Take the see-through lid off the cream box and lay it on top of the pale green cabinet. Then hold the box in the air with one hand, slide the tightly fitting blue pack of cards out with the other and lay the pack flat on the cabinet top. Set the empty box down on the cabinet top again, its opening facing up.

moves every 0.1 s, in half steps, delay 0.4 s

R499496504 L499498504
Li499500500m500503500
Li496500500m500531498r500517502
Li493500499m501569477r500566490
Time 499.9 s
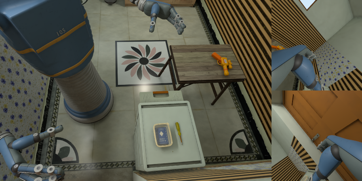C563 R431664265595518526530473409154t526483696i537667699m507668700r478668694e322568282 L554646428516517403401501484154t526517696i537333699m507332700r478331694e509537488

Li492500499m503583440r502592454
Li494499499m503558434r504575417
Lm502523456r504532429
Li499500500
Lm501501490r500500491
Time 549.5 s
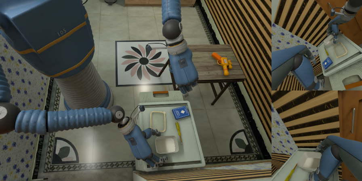C563 R544712276571570508511500401101t526511698i541638700m511639700r482564605e388630288 L573677351535593509473500596058t527483698i527368700m511430620r482436606e533578481

R460418536e477464486
R458410547e475460486
R458400552
R458410554
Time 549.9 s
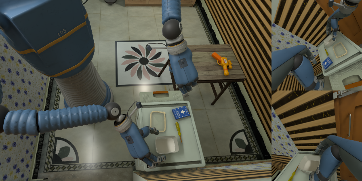C563 R539701277572569508511500401101t526511698i541638700m511638700r482564606e383622284 L573676351535593509473500596058t527483698i527368700m511430620r482436606e533578481

R465428543
R476444531
R486472517
hold
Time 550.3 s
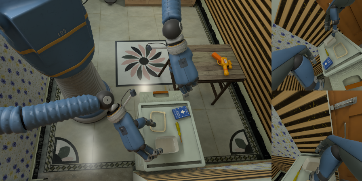C563 R532685285572569507510500401101t526511698i541638700m511638700r482564606e377613281 L573677351534593510473500596058t527483698i527368700m511430620r482436606e533579481

R498496501
hold
L496496501
hold
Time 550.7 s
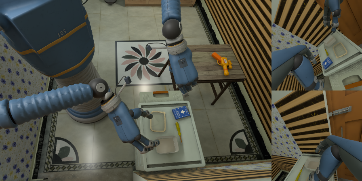C563 R528676290571570508511500401101t526511698i541638700m511638700r482564606e375609280 L573676351535593509473500596058t527483698i527368700m511430620r482436606e533579481

hold
R496496501
R496496499
hold
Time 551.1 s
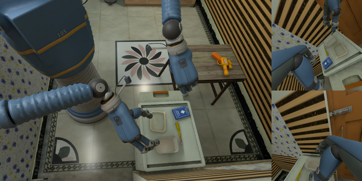C563 R528676290571570508511501401101t526511698i541638700m511638700r482564606e375608280 L573676351535593509473500596058t527483698i527368700m511430620r482436606e533579481

hold
hold
hold
hold
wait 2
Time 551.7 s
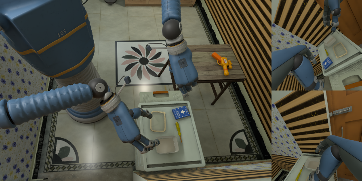C563 R528676290571570509511501401101t526511698i541638700m511638700r482564606e375608280 L573676351535593509473500596058t527483698i527368700m511430620r482436606e533579481

hold
hold
hold
hold
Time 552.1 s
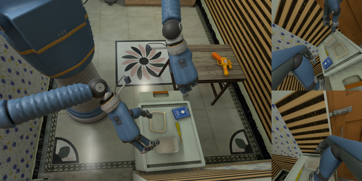C563 R528676290571570508511501401101t526511698i541638700m511638700r482564606e375608280 L573676351535593509473500596058t527483698i527368700m511430620r482436606e533579481

hold
hold
hold
hold
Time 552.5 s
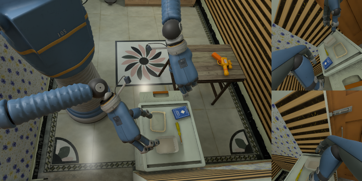C563 R528676290571570508511501401101t526511698i541638700m511638700r482564606e375608280 L573676351535593509473500596058t527483698i527368700m511430620r482436606e533579481

done
